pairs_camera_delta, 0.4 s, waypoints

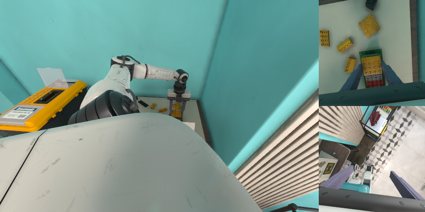R 303 237 9, 0 77 64, 29 61 -73, 128. L 113 44 778, 0 77 64, 99 7 -8, 63. Base. Head 73 40. Camera 607, 0 -77 -64

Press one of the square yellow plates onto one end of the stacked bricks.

R: position x=+0 y=+0 z=+0 | L: position x=+0 y=+9 z=+8 grip=-10 | base forward=+0 left=+0 turn_left=+0.0 | head pan=-0.5 tilt=+0.0
